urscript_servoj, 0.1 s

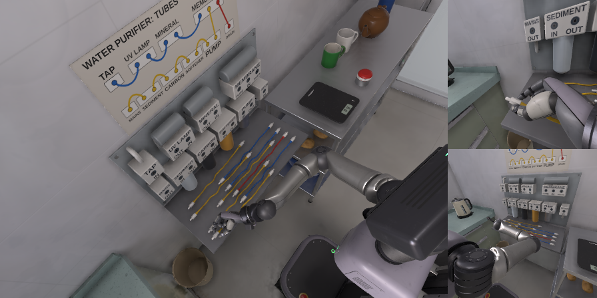R joints 66 20 96 108 16 45 -53, 461 223 873, 0 86 -50, 100 2 3, 3, tips 13 30 104, 13 53 105, 6 38 54, -9 36 48. Torso joints 673. Base. Camera 211 270 1786, 43 -31 -85, -75 -65 -15
servoj([1.1450, 0.3450, 1.6739, 1.8908, 0.2730, 0.7870, -0.9252])
rq_move(247)
set_thumb([0.013, 0.030, 0.104])
set_index([0.013, 0.053, 0.105])
set_middle([0.006, 0.038, 0.054])
set_ring([-0.009, 0.036, 0.048])
set_torso([0.673])
set_base([0.000, 0.000, 0.0000])

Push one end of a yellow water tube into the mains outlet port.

servoj([1.0753, 0.3977, 1.8039, 1.9661, 0.1399, 0.7029, -0.8187])
rq_move(255)
set_thumb([0.014, 0.036, 0.102])
set_index([0.014, 0.045, 0.104])
set_base([0.000, 0.000, 0.0001])
